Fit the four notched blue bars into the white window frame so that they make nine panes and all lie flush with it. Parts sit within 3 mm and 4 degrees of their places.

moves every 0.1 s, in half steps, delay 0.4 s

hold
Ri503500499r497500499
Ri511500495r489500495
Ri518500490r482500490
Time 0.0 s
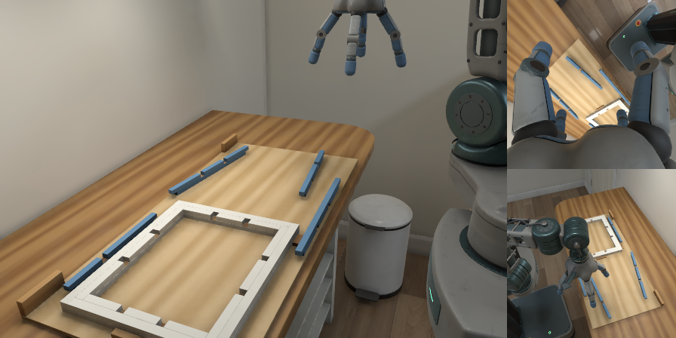C525 R554549490500600500468500405161t500407658i593500658m500593658r407500658e596493433

Ri521500487r479500487
hold
Ri512500491r488500491
Ri509500493r491500493
Ri507500494r493500494
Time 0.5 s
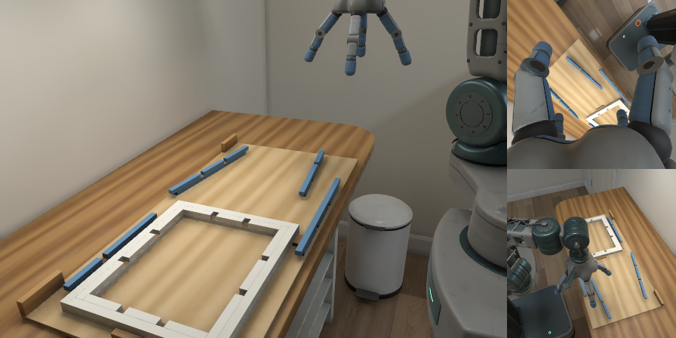C525 R554549490500600500468500405161t500407658i606500651m500593658r394500651e596493433

Rt500501500m500499500
R495502505500504500500t500512500m500488500e511504514
R487510504500510500500e523510534
R474520503500518500500t500511499m500489499e522520543
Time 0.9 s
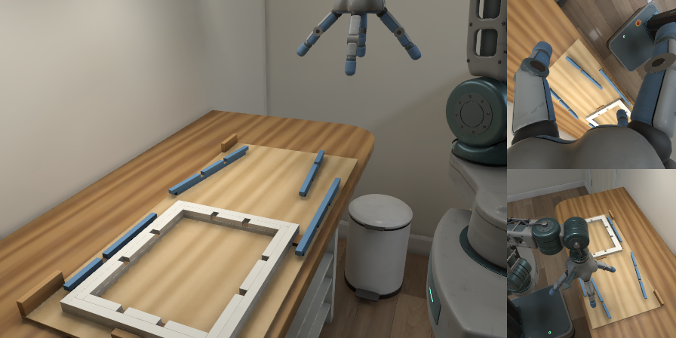C525 R554549490500600500468500405161t500407658i622500640m500593658r378500640e596493433

R462528501500524500500t500511499m500490499e507528537
R449536499500530502500t500512500m500489500e491532526
R443540500500532502500t500512500m500488500e475536521
R443540502500534502500t500513500m500488500
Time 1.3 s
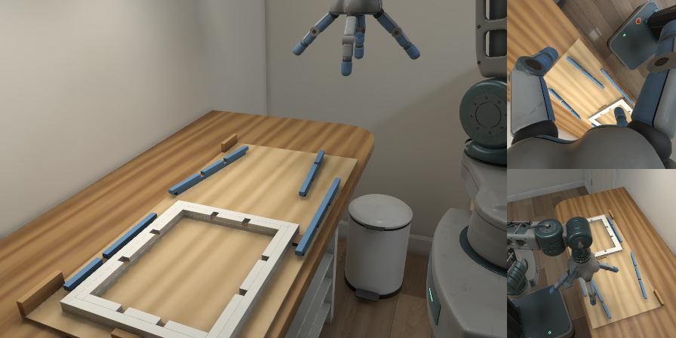C525 R553550491500600500465500406148t500417658i624500638m500584658r376500638e598494437

R444540504500536500500t500512500m500488500e462546515
R442538505500536500500t500512500m500488500e457538512
R443538502500536502500t500512500m500488500e454518506
R442538505502534502500t500512500m500488500e457510508
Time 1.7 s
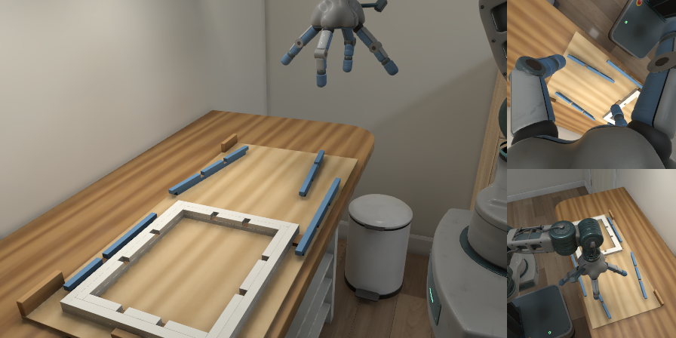C525 R544556491500600500447500415122t500431657i624500638m500571658r376500638e596500443

R444538504500534500500t500512500m500488500e456516514
R444538504500536500500t500512500m500488500e456518516
R442538507500536502500t500512500m500488500e459516518
R444538504500534502500t500512500m500487500e459520518
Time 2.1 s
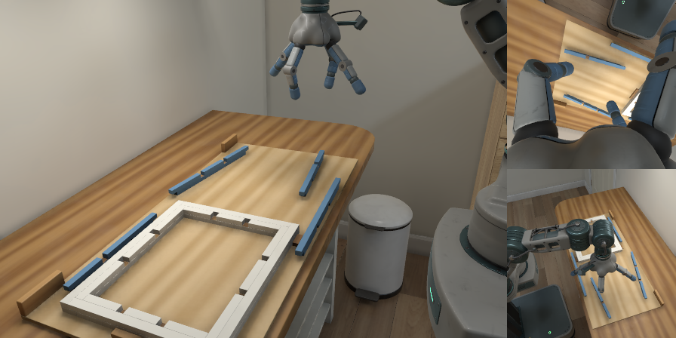C525 R532564492500600500426500432091t500447657i624500638m500557658r376500638e587507446

R444536504500534500500t500512500m500487500
R444536504502536500500t500512500m500487500
R442540505502536500500t500505500m500487500
R444538504500536502500t500505500m500494500
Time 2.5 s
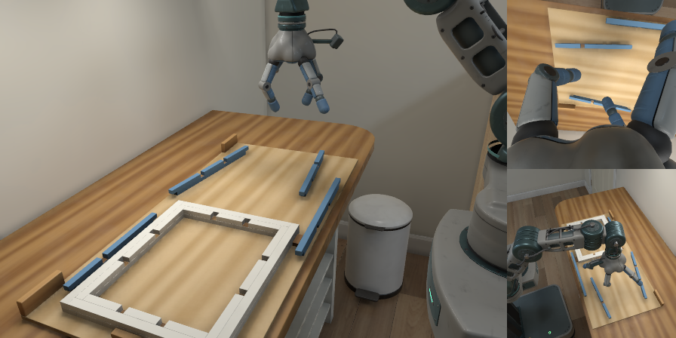C525 R518574493500600500410500456058t500464658i624500638m500541658r376500638e578510450

R446538504500534502500m500494500
R444538506500534500500t500509497i497500502m500488495r503500502
R442538505500536500500t500502499i500500501m500497499r500500501
R444540504500536500500t500498501
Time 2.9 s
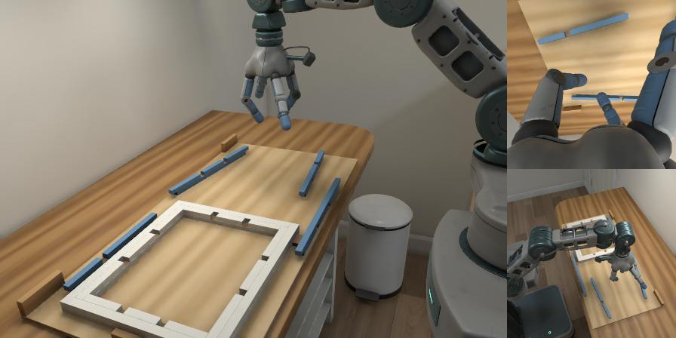C525 R507581493501600500402501481031t500476658i624500638m500526658r376500638e567515452

R446538504502536502500m500504502
R444538504502534502500t500498501
R442538505500534502500e451540511
R444536504500536500500e447544510
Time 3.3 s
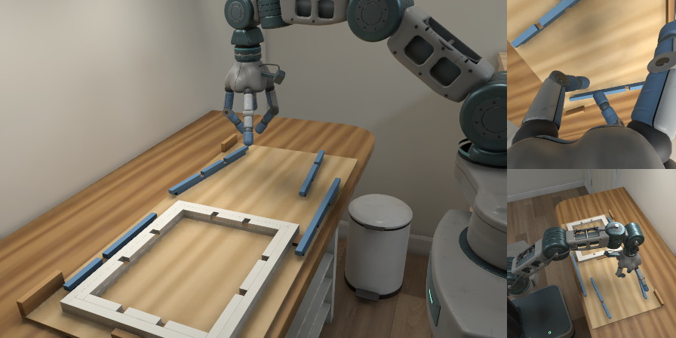C525 R495589494501600499400501507018t500482656i623500639m500518656r377500639e557522456

R444534506500536500500
R448528503502532502500
R456522504502526502500
R470516501500520502500
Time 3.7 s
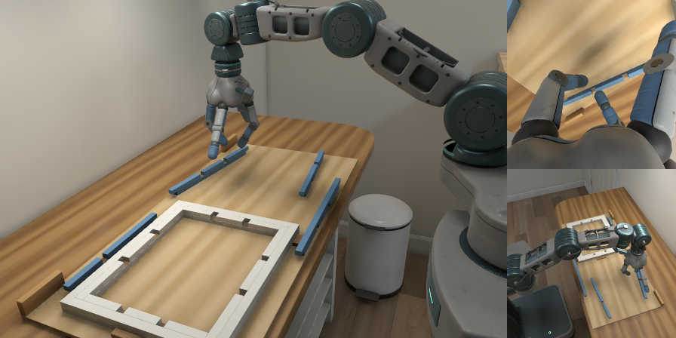C525 R483597495500600500405500532024t500479658i624500638m500521657r376500638e546528457

R480520502500514500500
R488518502
hold
hold
